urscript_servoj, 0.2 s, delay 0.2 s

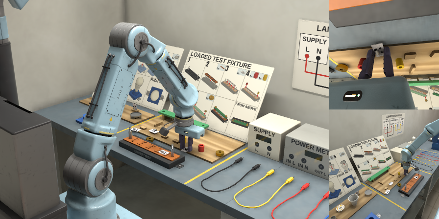R joints -7 24 -8 119 -6 43 -21, 488 8 20, 1 0 -100, -9 100 0, 22. Torso joints 379. Camera -598 -945 736, 67 65 -37, 69 -72 -1
servoj([-0.1249, 0.4184, -0.1345, 2.0719, -0.1052, 0.7554, -0.3610])
rq_move(177)
set_torso([0.379])

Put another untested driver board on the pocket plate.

servoj([-0.1669, 0.3677, -0.1664, 2.0645, -0.1248, 0.8269, -0.2717])
rq_move(212)
